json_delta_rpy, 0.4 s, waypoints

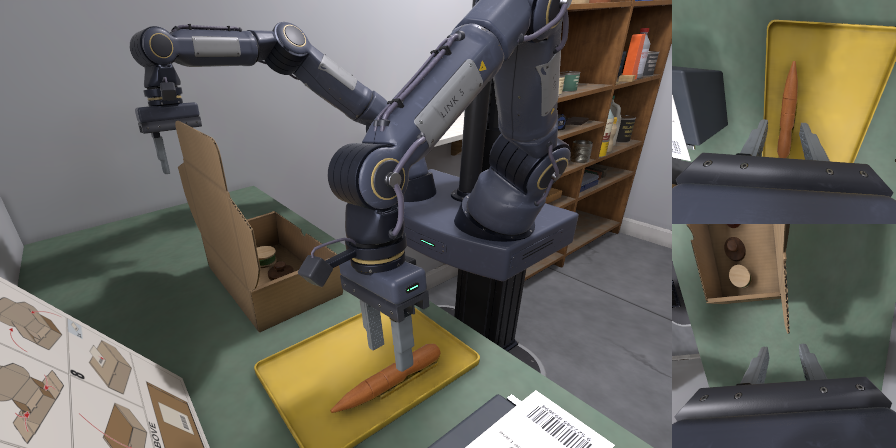R 619 -219 982, 4 10 -99, 100 1 4, 43. L 523 331 844, 0 15 -99, 0 -99 -15, 45. Base. Camera 768 624 1205, -47 -77 -43, -83 55 -6

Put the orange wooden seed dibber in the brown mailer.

{"right": {"position": {"x": -0.2, "y": -0.1, "z": 0.1}, "rotation": {"roll": 0.1, "pitch": 0.0, "yaw": 0.0}}, "left": {"position": {"x": -0.2, "y": 0.0, "z": -41.2}, "rotation": {"roll": 0.0, "pitch": -0.1, "yaw": 0.0}}, "base": {"forward": 0.0, "left": -0.1, "turn_left": 0.0}}
